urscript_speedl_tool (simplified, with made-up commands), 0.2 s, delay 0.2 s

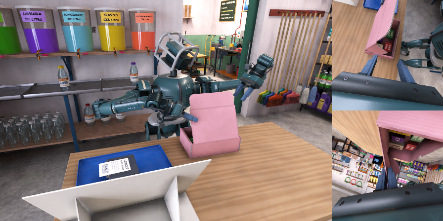R 133 400 809, 89 45 3, -27 48 84, 6. L 377 332 940, -54 83 -16, -27 1 96, 56. Base. Camera 1429, 0 40 92, 100 0 0

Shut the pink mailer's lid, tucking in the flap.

right: speedl(in_tool([0.011, 0.071, 0.010, 0.34, 0.04, -0.58]), a=5)
right: rq_move(255)
left: speedl(in_tool([0.035, -0.009, -0.053, -0.02, -0.62, 0.09]), a=5)
left: rq_move(125)
set_base([0.000, 0.000, 0.00])
